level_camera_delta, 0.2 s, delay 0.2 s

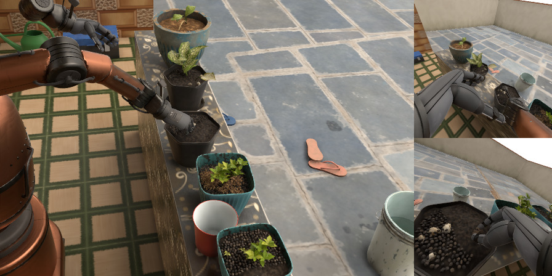R -3 887 1103, 24 89 39, 89 -5 -45, 6, tips 13 26 105, 13 52 105, 5 37 56, -8 34 51. L -245 614 1136, 74 59 -32, -24 -21 -95, 81, tips 13 10 103, 18 -89 104, 3 -89 105, -11 -90 102. Camera 1046, 4 64 77, 100 -7 0

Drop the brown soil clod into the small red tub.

R495474492500500500494t500508498i501493498m500500498r500500498 L500500500
